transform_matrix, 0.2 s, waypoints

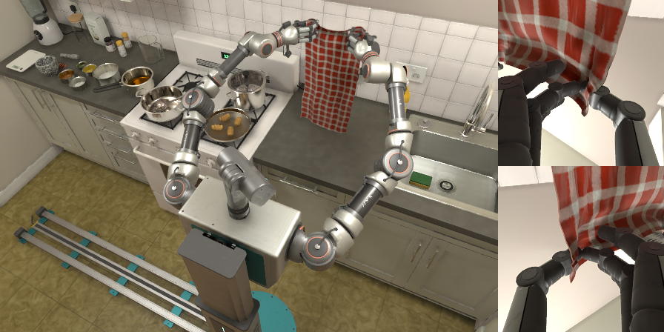R 855 -103 1489, 86 51 1, -51 86 0, 0, tips 0 -8 143, 23 28 147, 0 8 142, -23 28 147. L 852 99 1493, 86 -50 2, 50 87 1, 0, tips 0 8 144, 23 -28 146, 0 -8 142, -23 -28 146. Base. Camera -480 -411 2301, 54 36 -76, 47 -88 -8
right matrix: 0.012 -0.510 0.860 0.855 0.004 0.860 0.510 -0.103 -1.000 -0.003 0.012 1.489; gripper: 0.000; thumb: 0.000 -0.008 0.143; index: 0.023 0.028 0.147; middle: 0.000 0.008 0.142; ring: -0.023 0.028 0.147
left matrix: 0.018 0.502 0.865 0.852 0.000 0.865 -0.502 0.099 -1.000 0.009 0.015 1.493; gripper: 0.000; thumb: 0.000 0.008 0.144; index: 0.023 -0.028 0.146; middle: 0.000 -0.008 0.142; ring: -0.023 -0.028 0.146
base: 0.000 0.000 0.000

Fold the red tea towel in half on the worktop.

right matrix: 0.052 -0.441 0.896 0.898 0.023 0.897 0.441 -0.103 -0.998 -0.002 0.057 1.487; thumb: 0.000 -0.003 0.142; index: 0.023 0.027 0.146; middle: 0.000 -0.001 0.137
left matrix: 0.055 0.432 0.900 0.896 -0.022 0.902 -0.431 0.100 -0.998 0.004 0.059 1.489; thumb: 0.000 0.003 0.141; middle: 0.000 0.001 0.138
